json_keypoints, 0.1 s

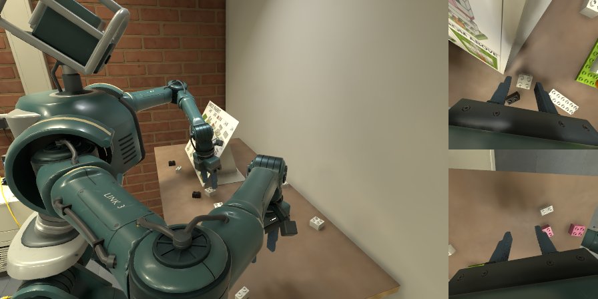R 404 -281 851, 0 0 -100, -96 -27 0, 48. L 382 121 810, 12 6 -99, 39 -92 -1, 48. Base. Camera 191 -659 1287, 28 88 -39, 95 -30 0
{"right": {"points": [403.8, -280.5, 971.4, 436.6, -271.4, 851.3, 370.9, -290.2, 851.4]}, "left": {"points": [367.7, 114.0, 928.9, 395.0, 90.0, 809.6, 368.5, 152.9, 810.4]}, "base": [0.0, 0.0, 0.000]}

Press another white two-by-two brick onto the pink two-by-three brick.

{"right": {"points": [403.9, -280.7, 971.2, 436.6, -271.6, 851.1, 370.9, -290.3, 851.2]}, "left": {"points": [366.4, 110.3, 910.9, 394.2, 85.4, 791.8, 368.3, 148.7, 792.2]}, "base": [0.1, 0.0, 0.000]}
